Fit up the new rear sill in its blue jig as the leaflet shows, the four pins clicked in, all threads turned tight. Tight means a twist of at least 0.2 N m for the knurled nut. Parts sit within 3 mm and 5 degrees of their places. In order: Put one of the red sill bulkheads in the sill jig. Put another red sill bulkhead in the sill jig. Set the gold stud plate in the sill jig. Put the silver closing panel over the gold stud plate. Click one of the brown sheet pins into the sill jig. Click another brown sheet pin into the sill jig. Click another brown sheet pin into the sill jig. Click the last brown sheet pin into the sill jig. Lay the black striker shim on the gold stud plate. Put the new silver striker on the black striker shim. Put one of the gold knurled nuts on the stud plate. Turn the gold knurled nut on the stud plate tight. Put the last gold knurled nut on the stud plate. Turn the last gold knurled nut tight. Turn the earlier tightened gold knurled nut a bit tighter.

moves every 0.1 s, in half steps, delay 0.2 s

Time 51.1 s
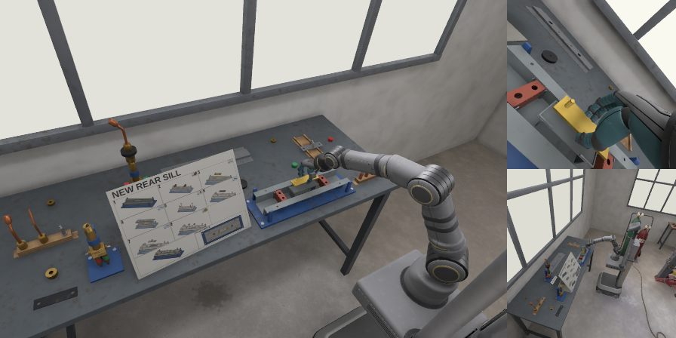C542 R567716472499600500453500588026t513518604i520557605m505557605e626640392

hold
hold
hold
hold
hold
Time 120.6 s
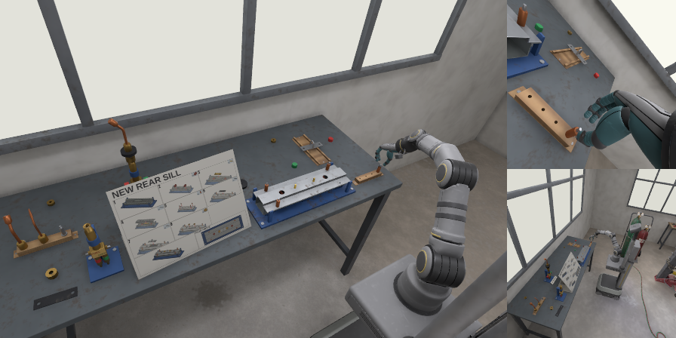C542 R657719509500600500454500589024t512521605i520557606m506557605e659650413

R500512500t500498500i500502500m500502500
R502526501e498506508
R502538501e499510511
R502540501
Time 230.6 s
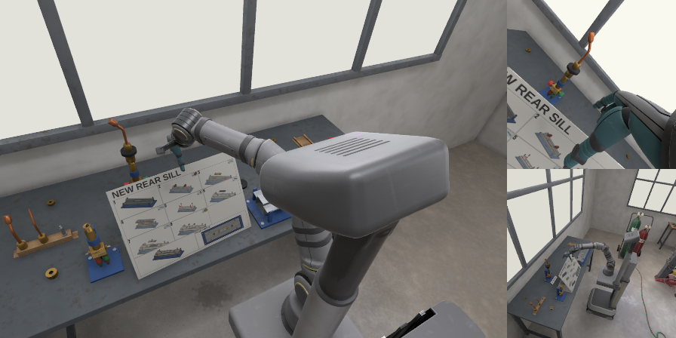C542 R450660430500600501453499588061t513489603i513589604m505537563e534618365

B530572499
B530571499
B529569499
B528567499
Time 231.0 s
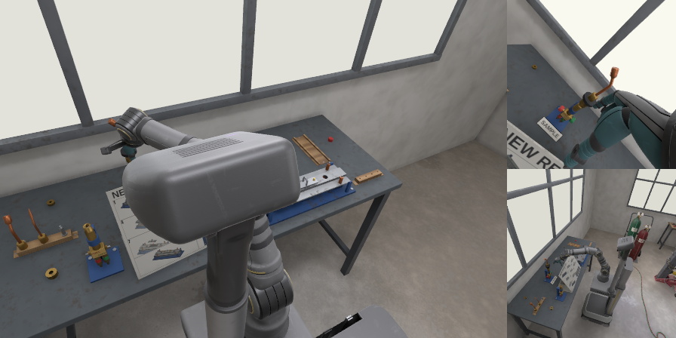C542 R418660428500600501453499588061t513489603i513589604m505537563e502618362

B527565499
B526562499
B525559499
B524556500
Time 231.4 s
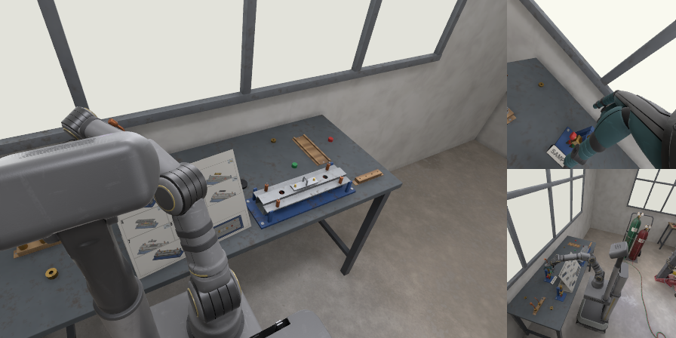C542 R389660426500600501453499588061t513489603i513589604m505537563e472618360

B522553500
B521549500
B519544499
B517540499
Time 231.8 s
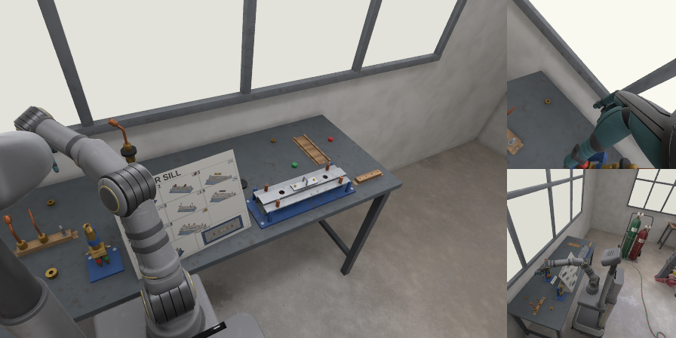C542 R364660424500600501453500588061t513489603i513589604m505537563e447618358

B515535499
B513531500
B511526500
B508521500
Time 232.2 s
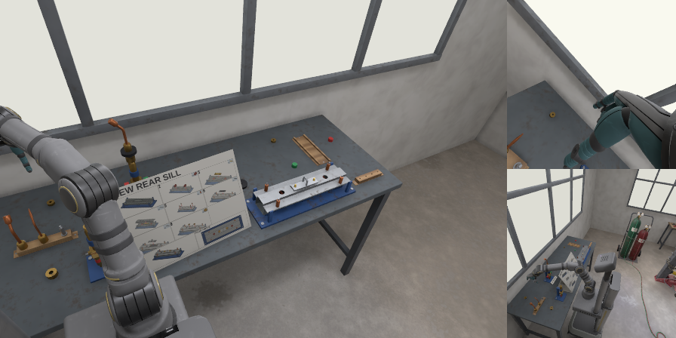C542 R347660423500600501454499589061t513489603i513589604m505537563e429618357

B506516500
B504511500
hold
hold
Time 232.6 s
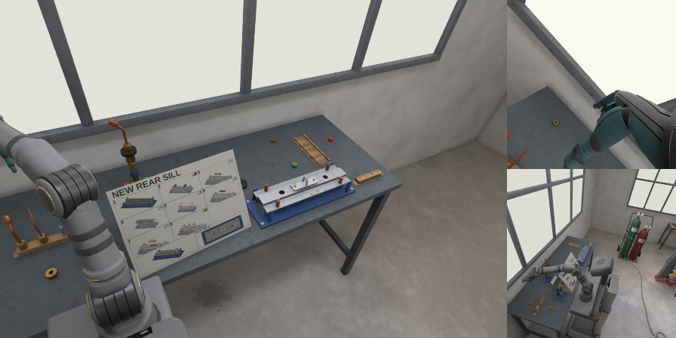C542 R339660422500600501454499589061t513489603i513589604m505537563e419618356

hold
R496528512t500503501i500496501
R490562524500498500500t500509501i500491501
R486598538500496500500t500511501i500489501
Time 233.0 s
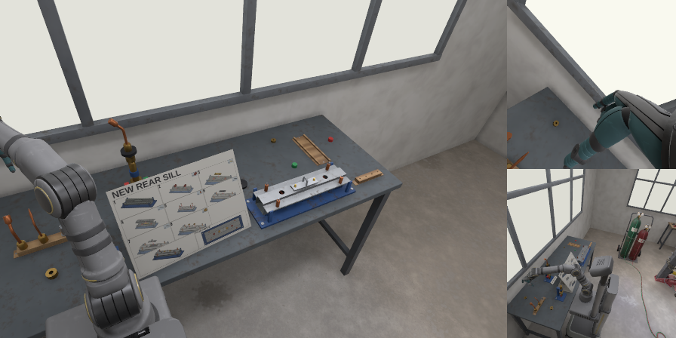C542 R338660422500600501454499589061t513489603i513589604m505537563e417618356

R483618543500494500500t500512500i500487500
R483632547500494500500t500511500i500487500
R480636548499494502500t500512500i500488500
R481640551t500507500i500494500
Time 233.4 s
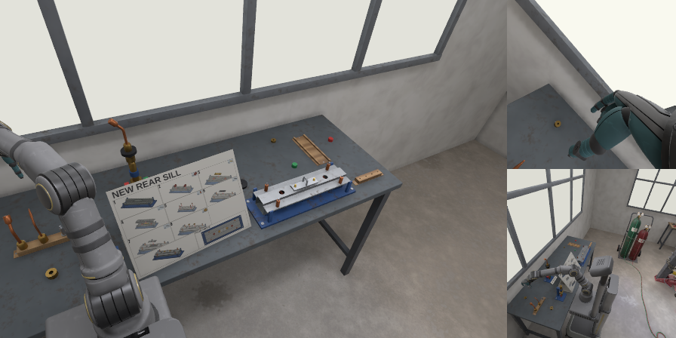C542 R336674428500600501452500588041t513502604i513575605m505537563e415621360

R481638551499494502500t500505500i500496500
R481638551t500503500
R479636550500494500500t500503500
R481630547i500496500m500500499
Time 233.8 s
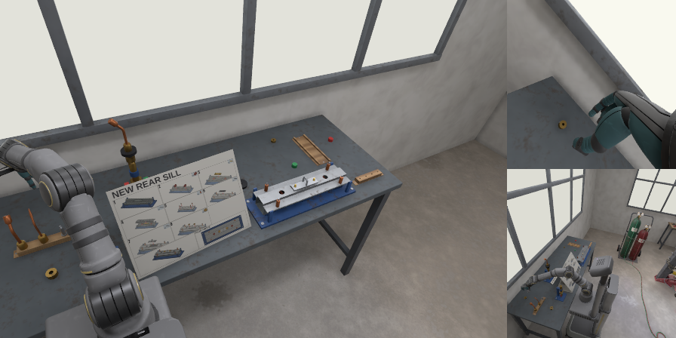C542 R333697436500600500449500586028t513511605i513566605m505537563e410629368

R484620546502496501500t500501500i500499500
R488604538502496501500t500504500i500495500
R489590530t500501500i500501500
R494570521m500500501
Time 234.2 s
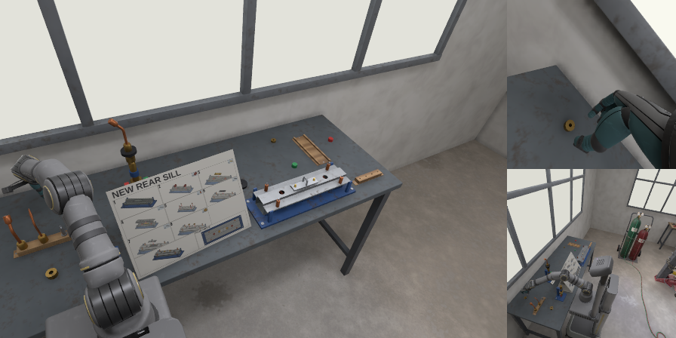C542 R329717443500600500447500585024t513513605i513564605m505537562e403641375

R496554513499498502500i500503500
R499532506
hold
hold
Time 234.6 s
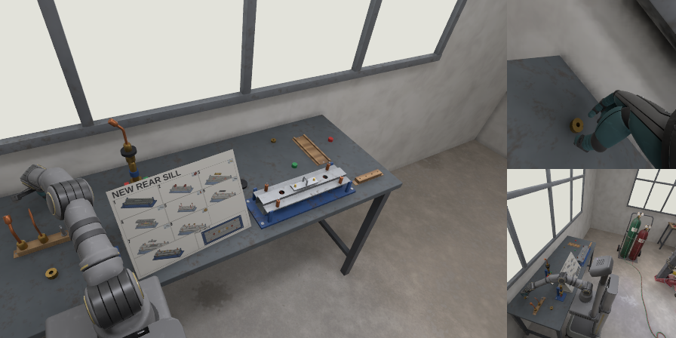C542 R328729447500600500446500584024t513514605i513565605m505537563e400651379

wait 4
R500498500
hold
hold
hold
R496514504
R493526510503500499500
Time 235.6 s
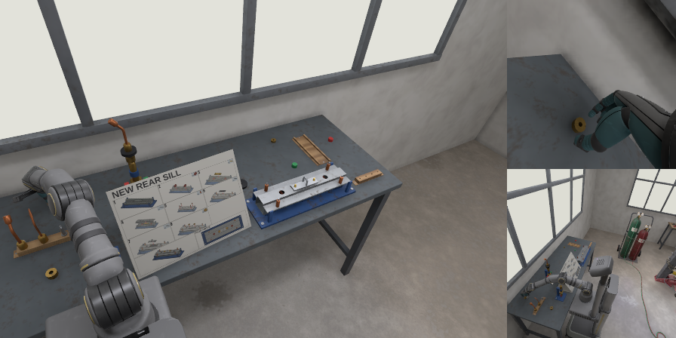C542 R328730447500600500446500584024t513514605i513565605m505537563e400652379

R492536512
R494532508
R498522504
hold
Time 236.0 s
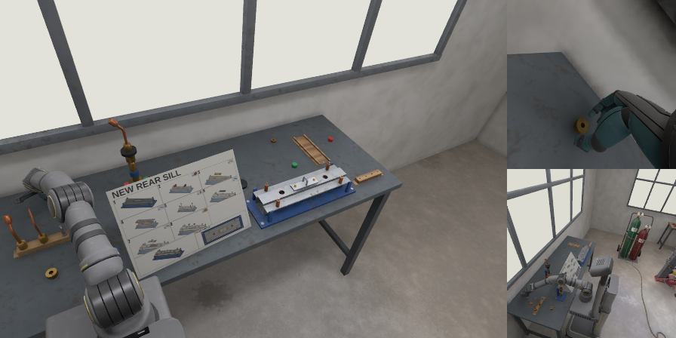C542 R327733448500600500446500584024t513514605i513565605m505537563e398656380

hold
hold
hold
Rt500503500i500498500
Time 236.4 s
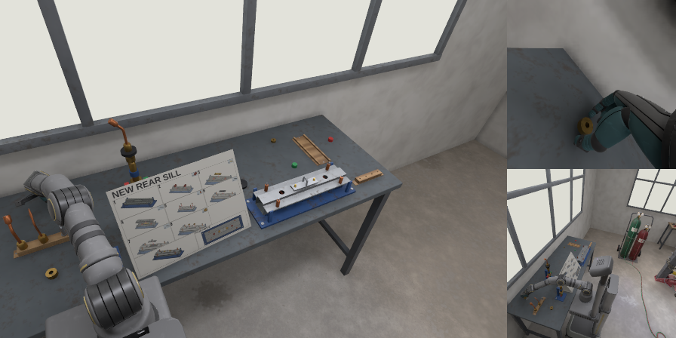C542 R327736448500600501446499584024t513514605i513565605m505537563e397658380

Rt500505500i500495500
Rt500505500
Rt500505500i500495500
Rt500504500i500496500
Rt500504500i500496500
Rt500504500i500496500
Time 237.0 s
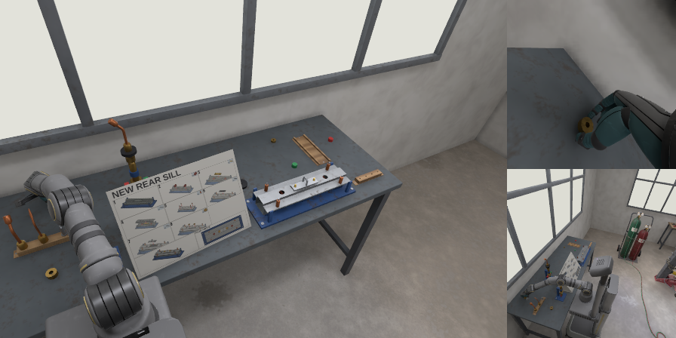C542 R327736448500600501446499584017t513519605i513560605m505537563e397658380

Rt500505500i500496500
Rt500500499i500498500
Rt500504499i500496499m500500499
Rt501508498i501491498m500500497
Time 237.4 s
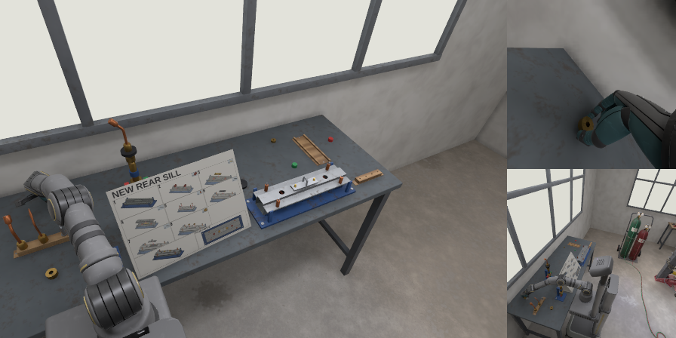C542 R327736448500600501446499584012t513522605i513557605m505537563e397658380

Rt501513497i501488497
Rt501512497m500500497
Rt501513497i501488497m500500497
hold
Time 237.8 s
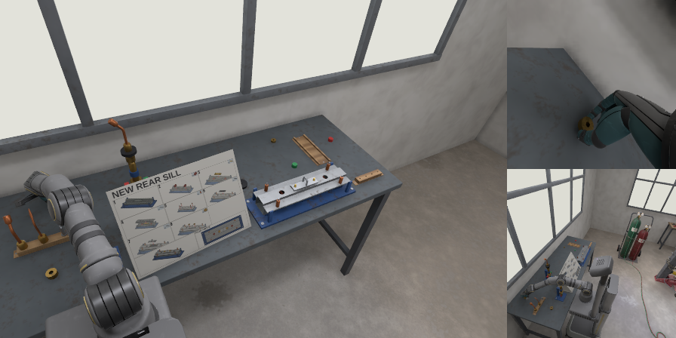C542 R327736448500600501446499584010t513523604i513555605m505537560e397658380

Rm500500497
Ri502488496
hold
Rm500500498
R502486501
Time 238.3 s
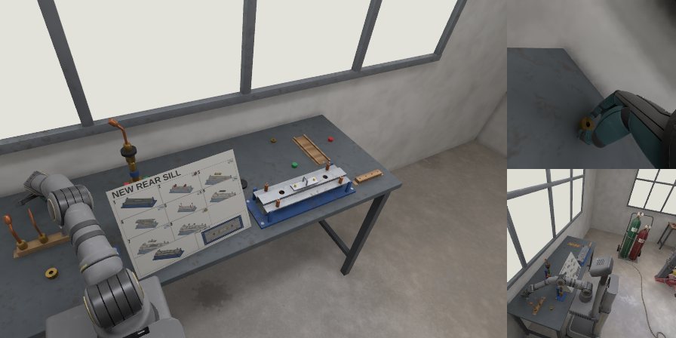C542 R327736448500600501446499584010t513523605i512555605m505537556e397658380

R502466501
R500436500m500500498
R501408498e521456497
R502386492
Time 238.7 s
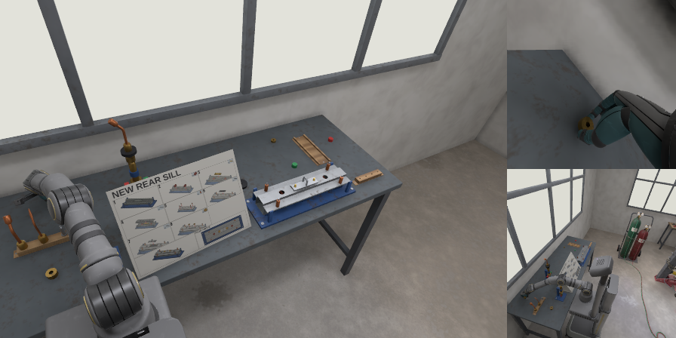C542 R327734448500600501446500584010t513523605i513555605m505537555e398657380

R502372483
R504364470
R503364459
R504364451
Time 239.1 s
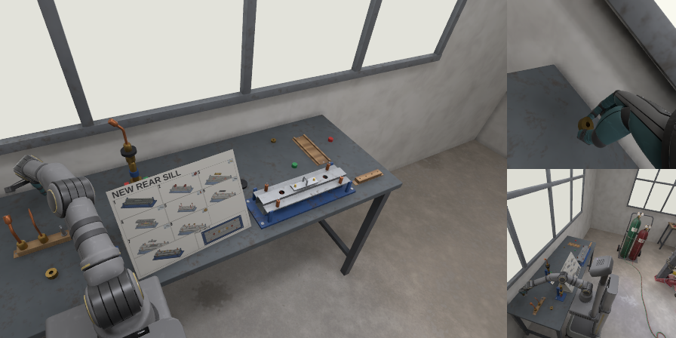C542 R327716447500600501446499584010t513523605i513555605m505537553e401649379

R504368444
R503370441
R504370439
R504370439
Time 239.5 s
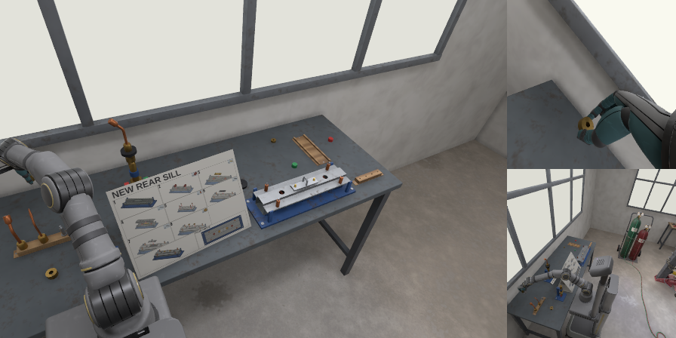C542 R327695439500600501446499584010t513523605i513555605m505537553e405636373

R504370437
R504370437
R504370437
R504376442
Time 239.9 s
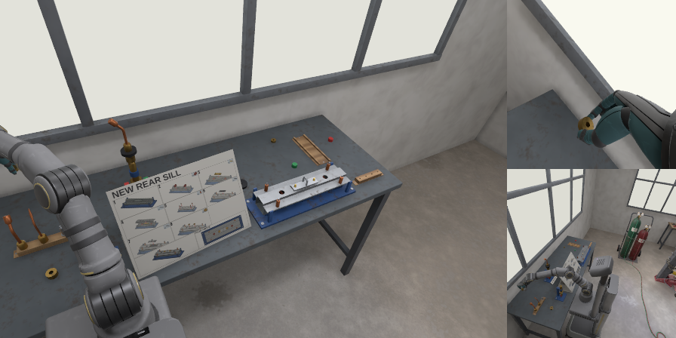C542 R327674429500600501446499584010t513523605i513555605m505537553e409627365

R504384446
R504396453
R504410457
R503432468
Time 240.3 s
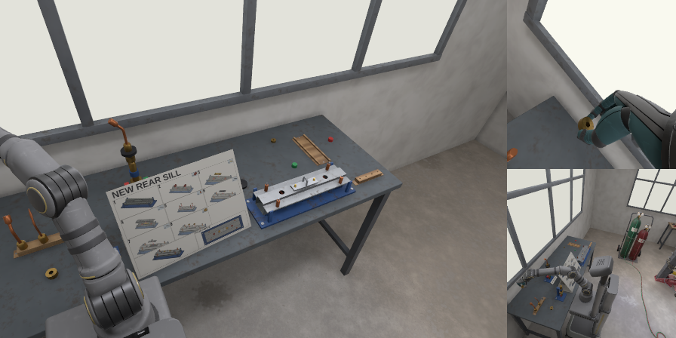C542 R328655420500600501446499584010t513523605i513555605m505537553e410623359

R503458481
hold
hold
hold
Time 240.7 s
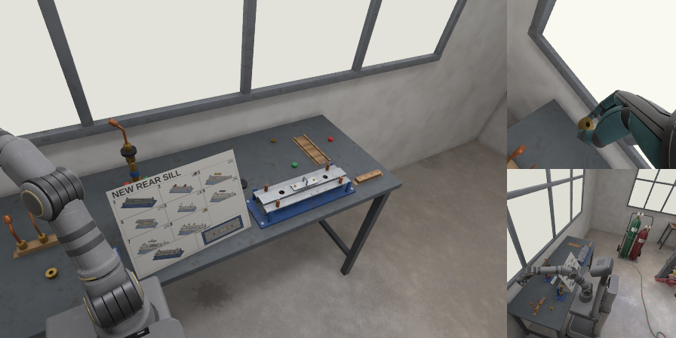C542 R328644415500600501446499584010t513523605i513555605m505537553e410622357

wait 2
B498496500
B495490500
B492484500
Rt500513496m500501499 B490479500
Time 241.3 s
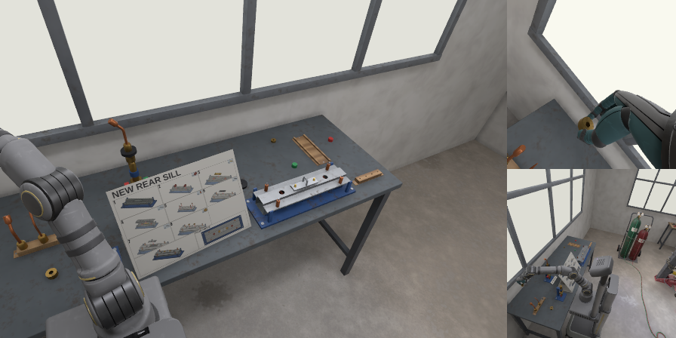C542 R328644415500600501446500584010t513523605i513555605m505537553e410622357

B488474500
B485468500
B483463501
B480459501
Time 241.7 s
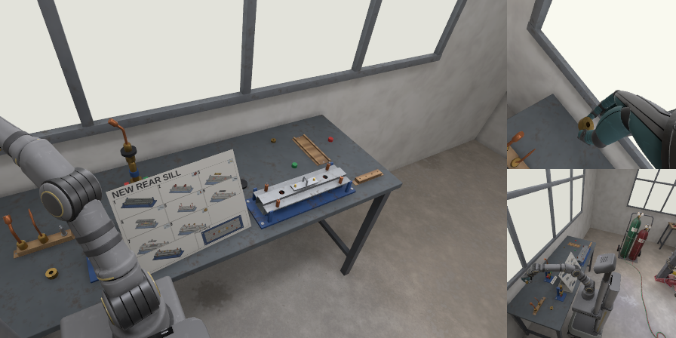C542 R339644415500600501446499584010t512524604i513555605m505538552e419622357

B478455500
B476451500
B475447500
B473443501
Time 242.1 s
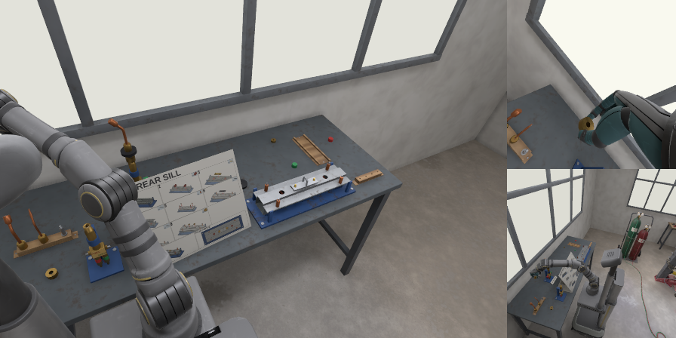C542 R358644415500600501446499584010t511524604i513555605m505538552e437622357

B472439501
B470437501
B469435500
B468433500
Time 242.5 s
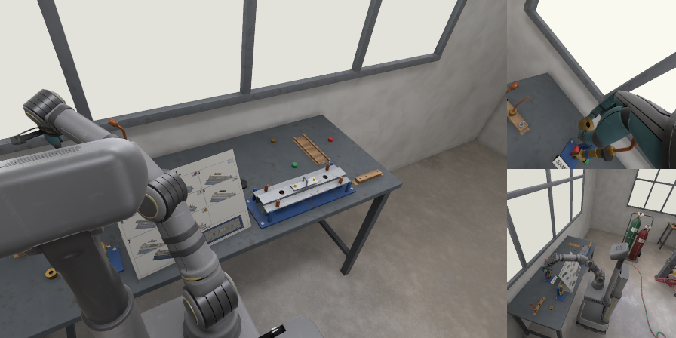C542 R384644416500600501446499584010t511524604i513555605m505538552e462622358

B467431500
B466430501
B466429501
B466428501
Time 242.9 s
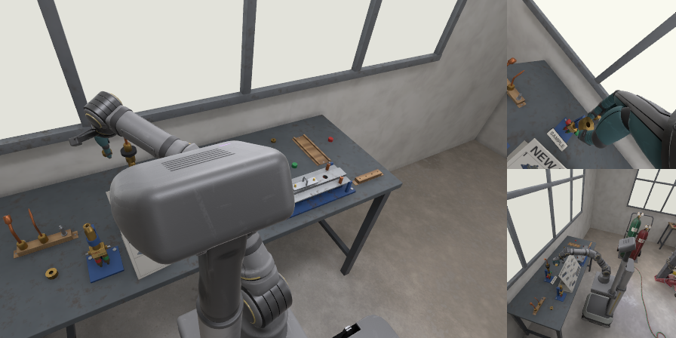C542 R414644417500600501446499584010t511524604i513555605m505538552e492622359

B466428500
B466429500
B467431501
B468432501
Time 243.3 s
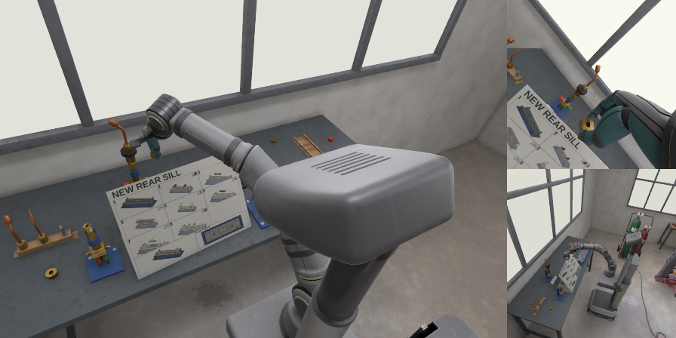C542 R447644418500600501445499584010t511524604i513555605m505538552e525622360

Rt503513497 B469433501
B469435500
B470438500
B472442500
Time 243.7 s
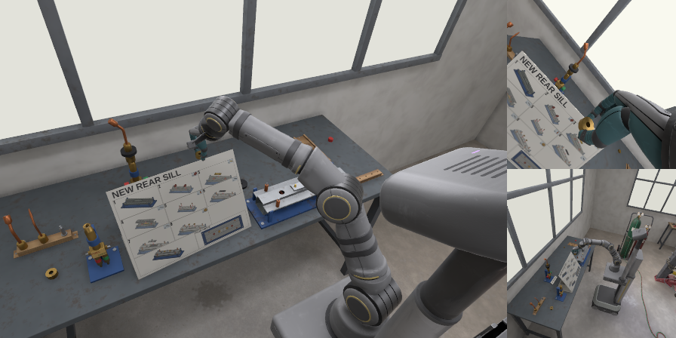C542 R477644419500600501445499584010t512524604i513555605m505538552e555622361

B474445501
B476448501
B477452500
B479457500
